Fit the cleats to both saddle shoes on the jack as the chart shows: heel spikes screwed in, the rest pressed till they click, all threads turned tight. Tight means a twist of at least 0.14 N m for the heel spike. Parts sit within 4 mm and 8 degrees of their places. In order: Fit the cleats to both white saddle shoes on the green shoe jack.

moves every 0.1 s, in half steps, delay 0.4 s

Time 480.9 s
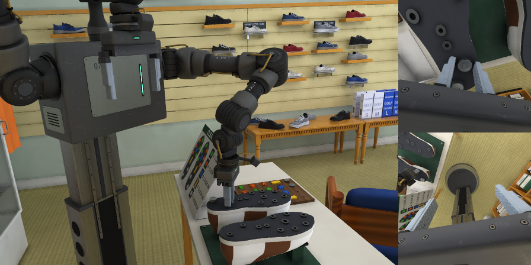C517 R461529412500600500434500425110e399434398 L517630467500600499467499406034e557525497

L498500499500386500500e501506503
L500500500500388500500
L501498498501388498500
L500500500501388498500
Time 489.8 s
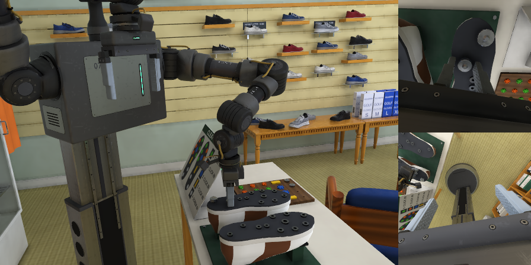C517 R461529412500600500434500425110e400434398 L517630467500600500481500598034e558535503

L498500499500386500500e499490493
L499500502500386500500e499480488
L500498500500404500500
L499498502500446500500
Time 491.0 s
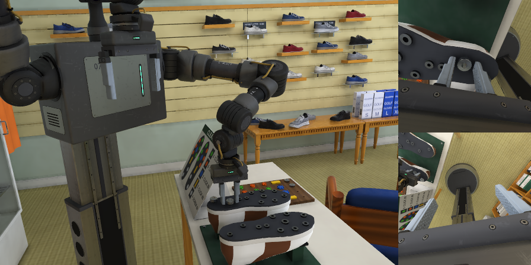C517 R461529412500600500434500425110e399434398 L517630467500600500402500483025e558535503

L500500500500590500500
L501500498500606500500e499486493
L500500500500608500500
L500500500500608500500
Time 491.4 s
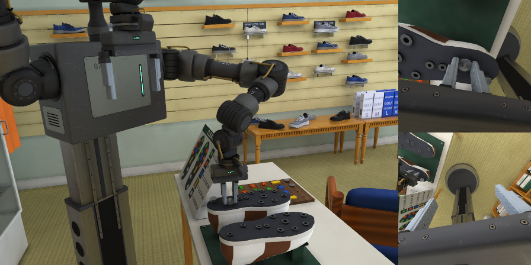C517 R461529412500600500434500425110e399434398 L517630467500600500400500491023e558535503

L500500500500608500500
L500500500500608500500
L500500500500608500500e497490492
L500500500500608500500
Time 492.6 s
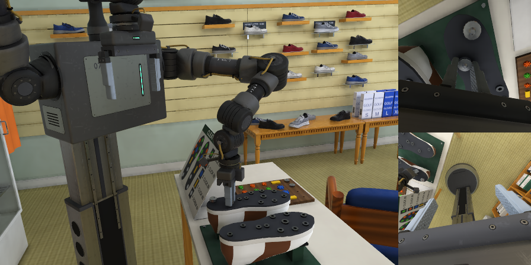C517 R461529412500600500434500425110e400434398 L517630467500600499565500576023e558529499

L501500503500608500500
L501500503501608498500e497488489
L501500503501608498500
L499500502501608498500
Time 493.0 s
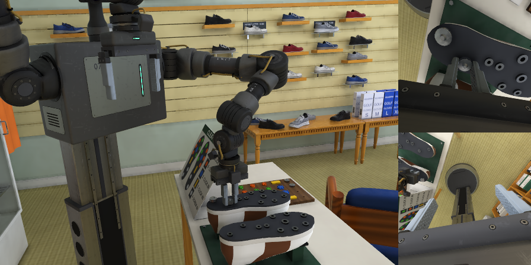C517 R461529412500600500434500425110e399434398 L517630466500600500598500519023e557527498

L499500502500608500500
L501500503500608500500e501510507
L501500503500604500500
L501500503500596500500
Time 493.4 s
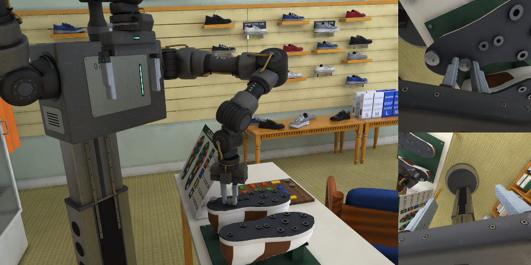C517 R461529412500600500434500425110e400434398 L517630467500600500584500445023e557525496

L501500503500584500500
L502500501501570498500
L500500500501558498500
L500500500500546500500
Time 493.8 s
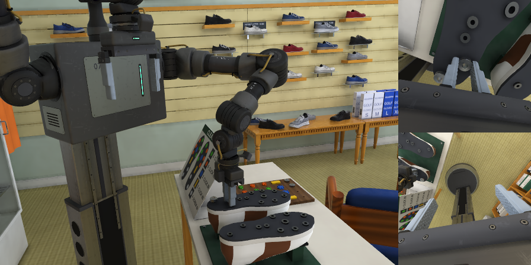C517 R461529412500600500434500425110e399434398 L517630467500600500524500403023e557526497

L500500500500532500500
L500500500500516500500
hold
hold
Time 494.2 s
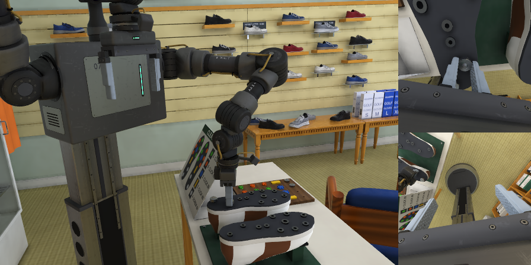C517 R461529412500600500434500425110e399434398 L517630467500600500476500403023e557525497

hold
hold
hold
L499500497
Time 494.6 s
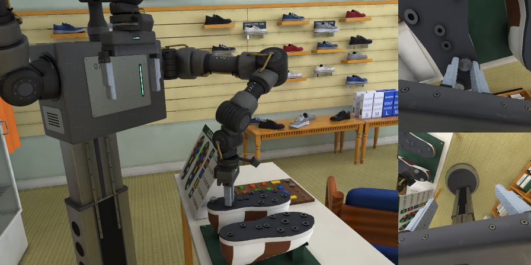C517 R461529412500600500434500425110e399434398 L517630467500600500466500406023e557525497

hold
hold
hold
L501500498500500500511
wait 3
L500500500500482500500
L500500500500440500500e498502499
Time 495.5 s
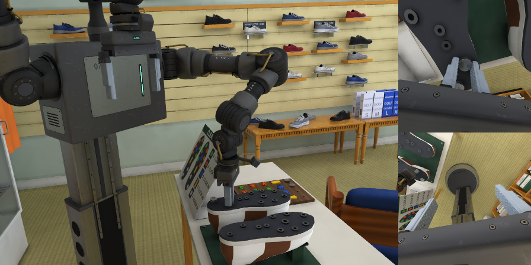C517 R461529412500600500434500425110e399434398 L517630467500600500466500406023e557525496

L498498499500402500500
L498498499500388500500
L500498500500382500500
L502500501500382500500e502506505
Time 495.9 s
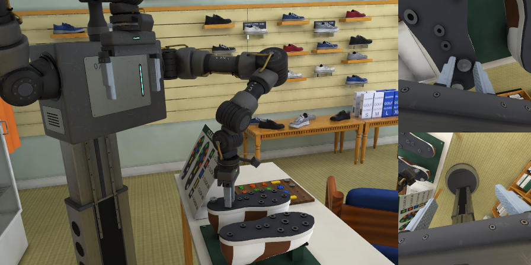C517 R461529412500600500434500425110e399434398 L517630467500600500475500403034e557525496

L500500500500382500500
L501500498500384500500
L500500500500382500500
L500500500500384500500
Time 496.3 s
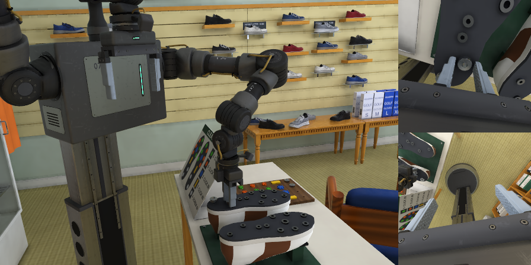C517 R461529412500600500434500425110e399434398 L517630467500600500552500415034e557527498

L500500500498384499500e499504502
L502500501501384498500
L502498501501402498500
L500500500500442500500
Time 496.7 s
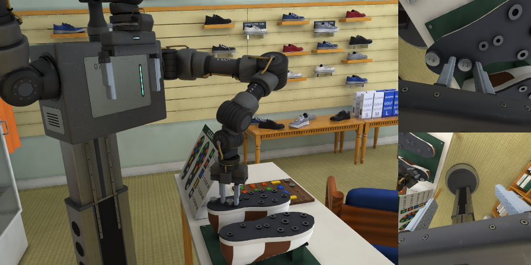C517 R461529412500600500434500425110e399434398 L517630466500600500598500481034e558530500

hold
hold
L500500500500502500466
hold
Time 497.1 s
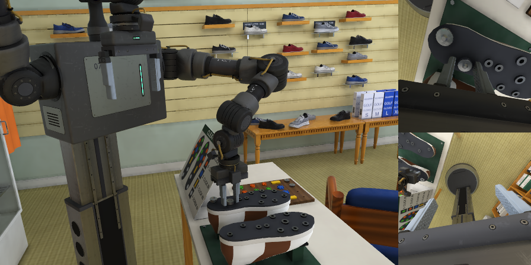C517 R461529412500600500434500425110e399434398 L517630466500600500585500552034e558531500

hold
hold
L498500499500516500500
L498500499500554500500
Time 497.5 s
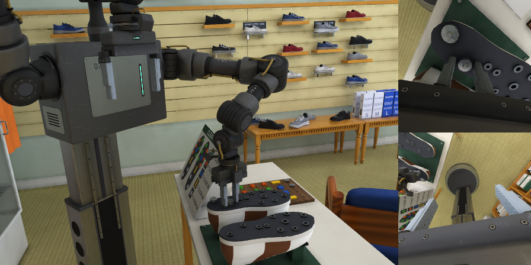C517 R461529412500600500434500425110e399434398 L517630466500600500584500555024e558531500

L498500499500588500500
L498500499500604500500
L498500499500606500500e497490492
L498500499500606500500
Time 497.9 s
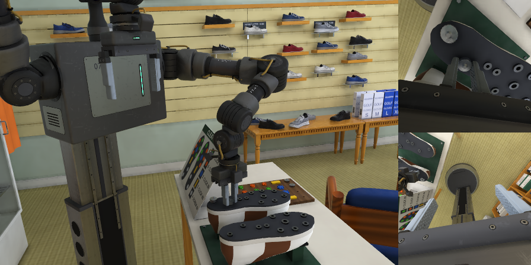C517 R461529412500600500434500425110e399434398 L517630466500600500588500548023e558530500

L499500502500596500500
L499500502500572500500
L500500500500548500500
L500500500500540500500
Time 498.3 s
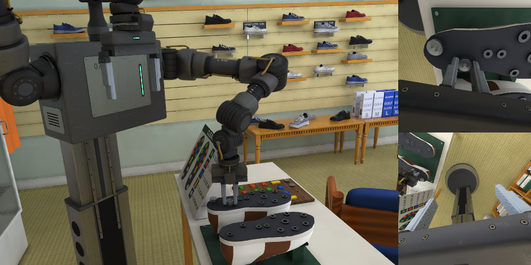C517 R461529412500600500434500425110e399434398 L517630466500600500598500478024e557529498

L500500500500538500500e498492495
L500500500500536500500
L500500500500536500500
L500500500500536500500
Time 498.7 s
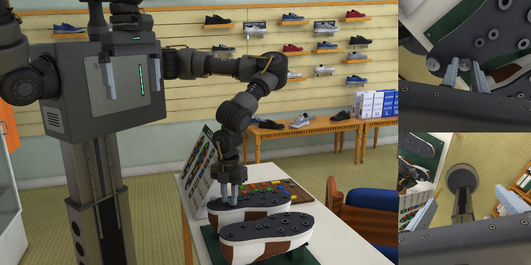C517 R461529412500600500434500425110e400434398 L517630466500600500578500437024e557528498

L500500500500536500500
L500500500500536500500
L500500500500536500500
L500500500500536500500
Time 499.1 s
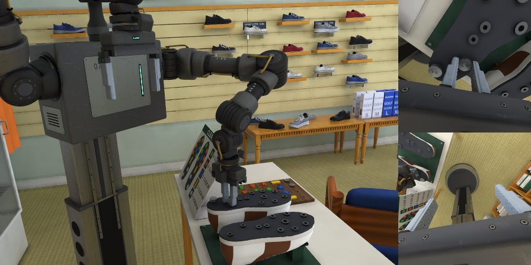C517 R461529412500600500434500425110e399434398 L517630466500600500559500419024e557527498

L500500500500544500500
L502500501500562500500
L502500501500568500500e497490494
L500500500500550500500
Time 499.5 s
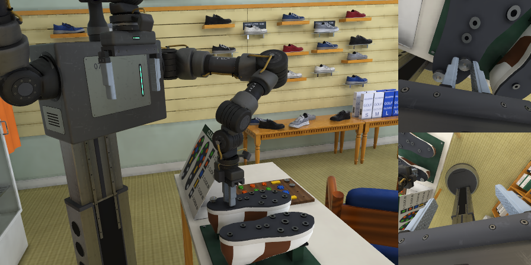C517 R461529412500600500434500425110e399434398 L517630467500600500537500407024e557527497

L498500499500532500500
L500500500500522500500
L500500500500520500500
L500500500500520500500
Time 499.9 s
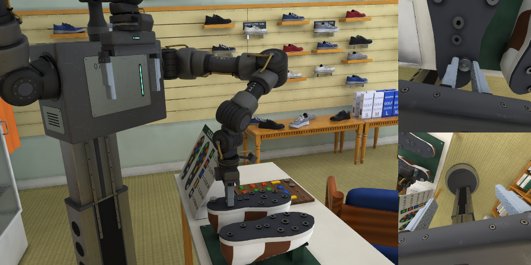C517 R461529412500600500434500425110e400434398 L517630467500600500499500400024e557525496

L500500500500522500500
L500500500500526500500
L500500500500526500500
L500500500500518500500
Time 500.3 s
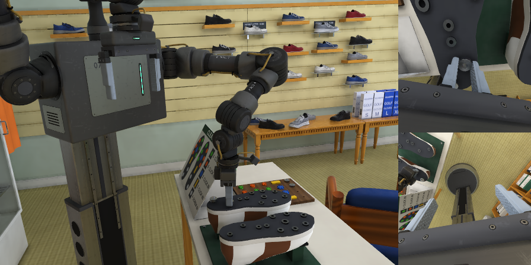C517 R461529412500600500434500425110e400434398 L517630467500600500483500401024e557525496

hold
hold
L500500500500502500511
hold
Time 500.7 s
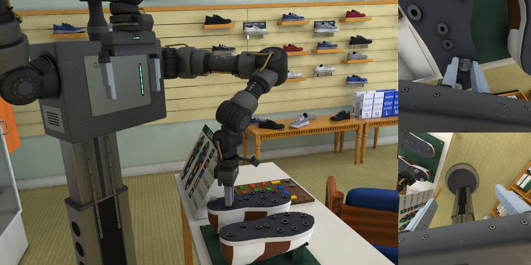C517 R461529412500600500434500425110e400434398 L517630467500600500468500405024e557525496

hold
hold
hold
L500488500
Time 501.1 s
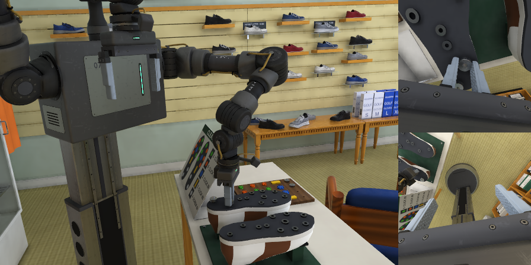C517 R461529412500600500434500425110e400434398 L517630467500600500466500406034e557525496

L504474502500498500500
L517462511500480500500
L533458524500456500500
L548466534500438500500e520466560
Re499502502 L557480541500430500500
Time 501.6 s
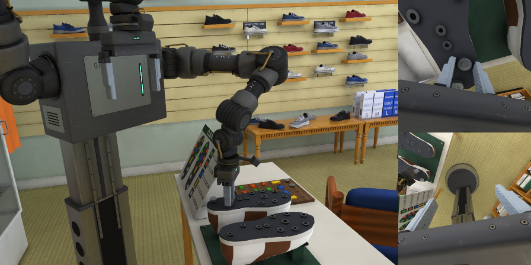C517 R461529412500600500434500425110e400434398 L517628467500600500466500406034e557523497

L560492545500424500500
L561498548500418500500e519518593
L559500547500414500500
L559502551500410500500
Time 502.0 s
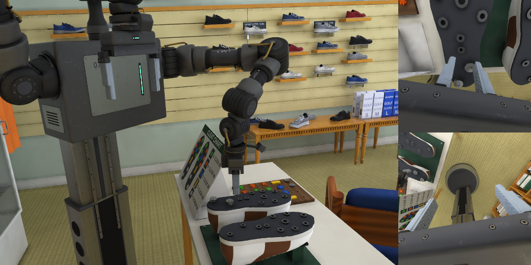C517 R461529412500600500434500425110e400434398 L526621473500600500504500400034e561516508

L557500550500406500500
L557500550501402498500
L555502551501400498500
L555504551500396500500e496502568
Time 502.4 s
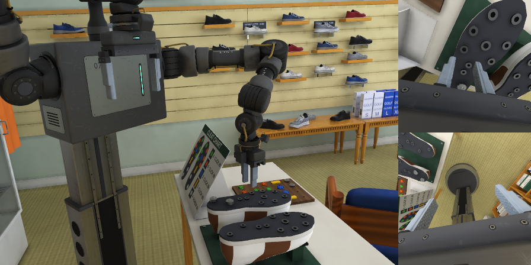C517 R461529412500600500434500425110e400434398 L538621483500600500561500420034e564519527

L554508553500394500500e493504566
L554512553500394500500e492506563
L551516554501392498500
L551516554501392498500
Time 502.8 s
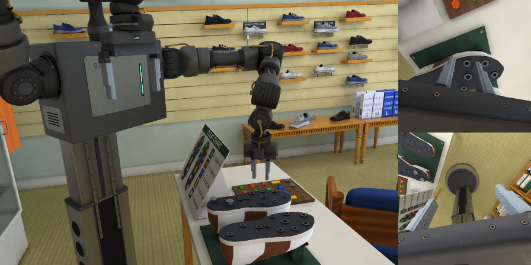C517 R461529412500600500434500425110e400434398 L550621493500600500598500480034e564520543

L548518554500390500500
L548520554500390500500
L547522556501390498500e486512544
L546522555501392498500e486510540
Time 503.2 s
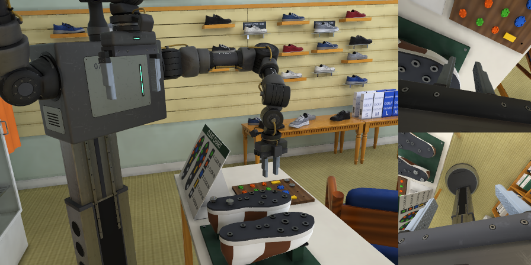C517 R461529412500600500434500425110e399434398 L561624504500600500584500554034e562522555

L545524557501394498500e487512534
L543524556500394500500e487512534
Re500500500 L544522559500396500500e486512531
L542522558501400498500e484512530
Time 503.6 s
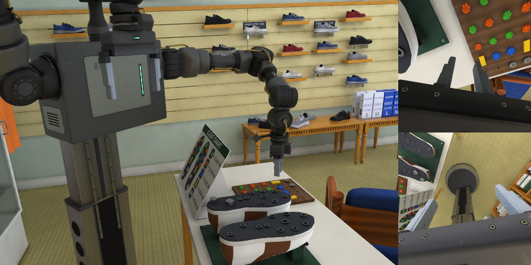C517 R461529412500600500434500425110e399434398 L571629516500600500522500598034e559525564

L541522560501404498500e488510523
L538524561501406498500
L538522561500408500500
L537522562500414500500
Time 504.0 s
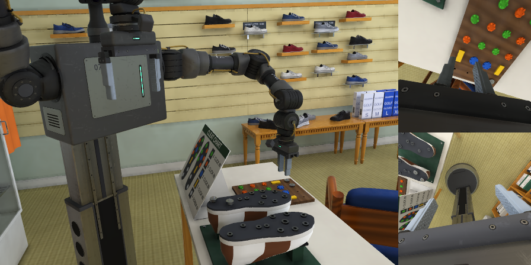C517 R461529412500600500434500425110e400434398 L580633527500600500450500587034e556528571

L536526561500420500500
L535530559501424498500
L530540554501430498500
L526550545501438498500
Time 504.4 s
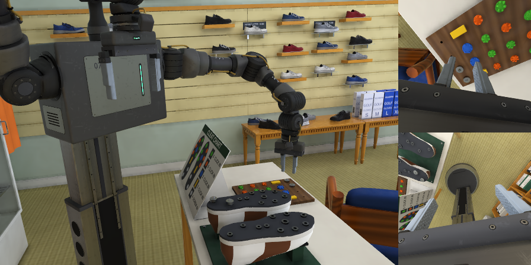C517 R461529412500600500434500425110e400434398 L588638540499600500408499538034e554531574

L517558532500458500500
L508560515
L502548505e507526474
L500528500501500498500
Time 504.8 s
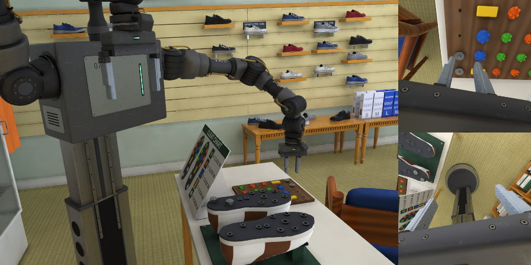C517 R461529412500600500434500425110e400434398 L594646551500600500401500489034e553536574

L501510498
hold
hold
hold
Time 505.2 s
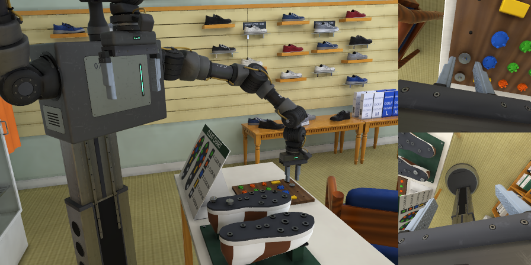C517 R461529412500600500434500425110e399434398 L595656553500600500402500481034e554542569

hold
L500514500
L500526500
L498528499
L500520500500500500466
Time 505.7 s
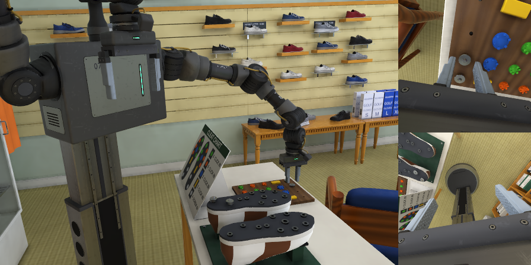C517 R461529412500600500434500425110e399434398 L595657553500600500402500481034e554542569

L500510500
hold
hold
L500498500
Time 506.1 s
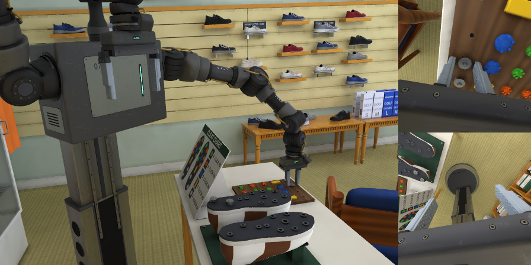C517 R461529412500600500434500425110e399434398 L595661553500600500402500481034e554546566

L500486500
L498468499
L493444492
L486426479
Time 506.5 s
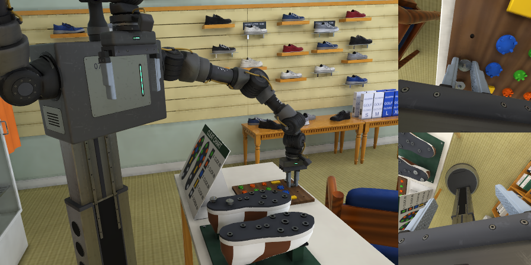C517 R461529412500600500434500425110e399434398 L595662553500600500402500481023e554546566

L469416452
L451416425
L440424408
L438432402e508472493
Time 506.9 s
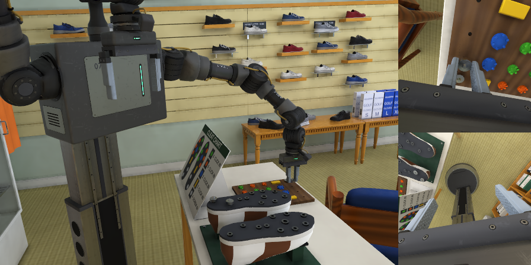C517 R461529412500600500434500425110e400434398 L594652552500600500402500481023e554539572

L435436399e513476480
L434438398e518482466
L434440398499500502500e521486455
L433442400e524486445
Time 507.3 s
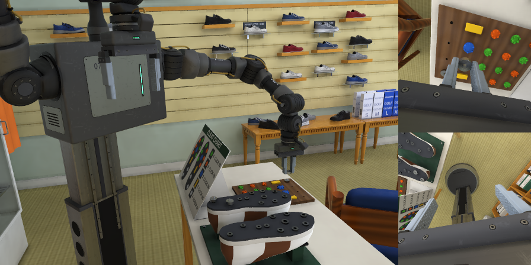C517 R461529412500600500434500425110e399434398 L583636535501600500402501481023e554531575

L432448397e527486431
L430458391e529488414
L429474389e529482396
L427484385e525484378
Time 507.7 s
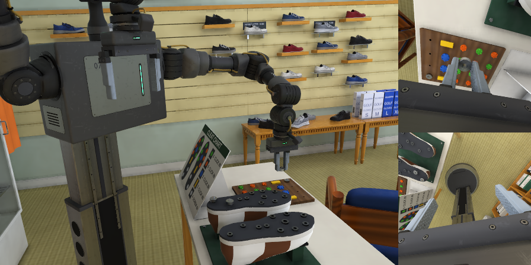C517 R461529412500600500434500425110e400434398 L570623514501600500402501481023e558528567

L426494387e518478365
L428498388e508488367
L428500388e498500366
L426498387e488502367
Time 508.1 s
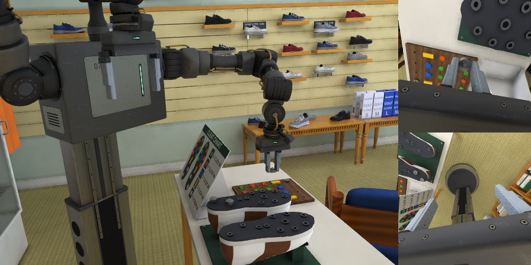C517 R461529412500600500434500425110e400434398 L555617492500600500402500481023e563524546

L427500390e478486360
L428500388e467488363
L428500388e458498372
L428498388e451504378
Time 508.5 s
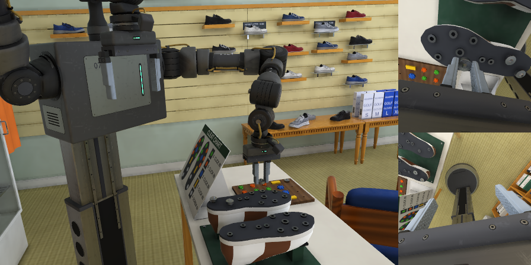C517 R461529412500600500434500425110e400434398 L540617469500600500402500481023e563523518

L429500393
L433500400
L444498417
L458500438
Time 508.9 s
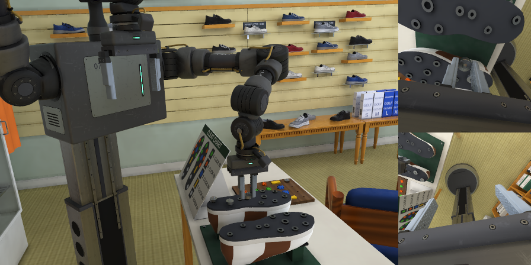C517 R461529412500600500434500425110e399434398 L525617446500600500402500481023e555522491

L476498460
L488498480
L497500494
L499500497
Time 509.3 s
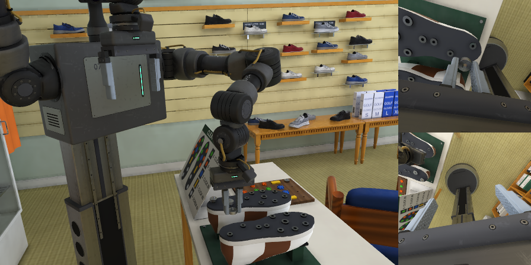C517 R461529412500600500434500425110e399434399 L513617428500600500402500481023e544524474

L500500500
hold
hold
L502514501
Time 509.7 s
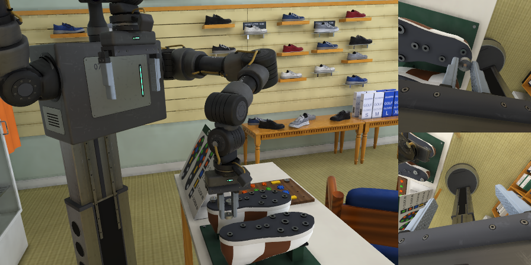C517 R461529412500600500434500425110e399434398 L512617425500600500402500481023e542524472

L504532502
L505544503
L504546502e495526497
L502536501
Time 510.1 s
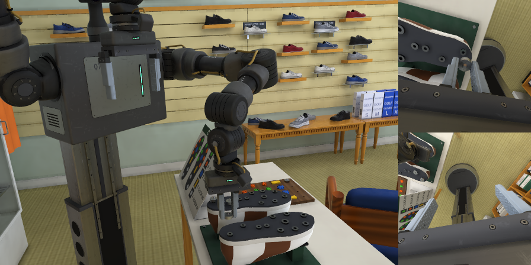C517 R461529412500600500434500425110e399434398 L512618425500600500402500481023e542525472

L500528500
L500518500
L499512502
L502508501
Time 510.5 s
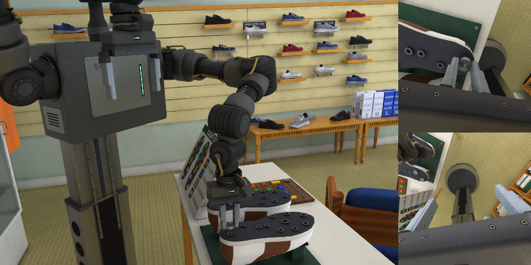C517 R461529412500600500434500425110e400434398 L513626426500600500402500481023e541530471

L502508501500508500500
L502506501500544500500
L502506501500584500500
L502506501500606500500e493472487
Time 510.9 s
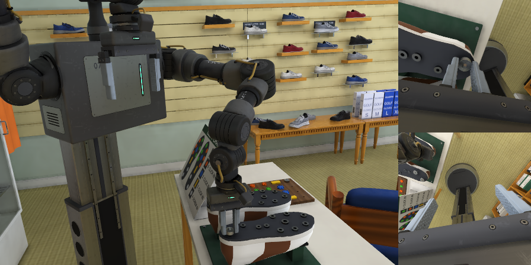C517 R461529412500600500434500425110e400434398 L513629426500600500402500481023e541532471

L502506501500614500500
L502506501501614498500
L502506501501612498500
L503506499501612498500e486474484
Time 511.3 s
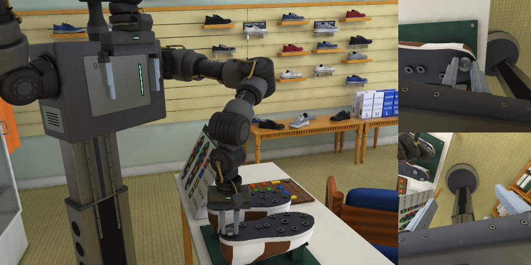C517 R461529412500600500434500425110e400434398 L513629426500600500404500529023e540529470

L503506499500614500500
L503506499500614500500
L503506499501612498500e491492491
L503504499501612498500e496500495
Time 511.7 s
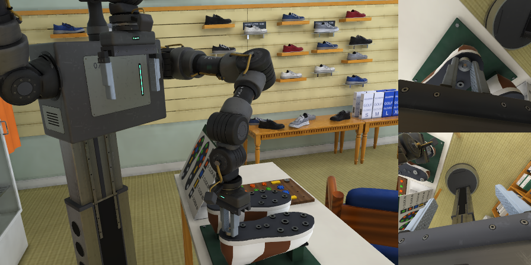C517 R461529412500600500434500425110e400434398 L513629426500600500453500588023e538523468

Re500498500 L503504499500614500500e496502498
Re502496501 L503504499500614500500e500506500
Re502500501 L501504498500614500500e498504499
L501504498500614500500e500506500
